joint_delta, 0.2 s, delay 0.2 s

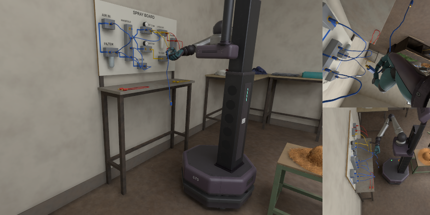R joints 68 87 63 125 7 30 72, 390 183 1037, 16 89 43, -14 45 -88, 0, tips 17 36 107, 20 50 108, 7 45 62, -10 43 56, -22 42 51. Torso joints 761. Base. Camera -670 1207 996, 71 -66 -25, -67 -74 2

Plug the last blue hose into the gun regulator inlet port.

R405525521361541542533500t502506498i501495497m500500500r500500500l500500500 B500500500
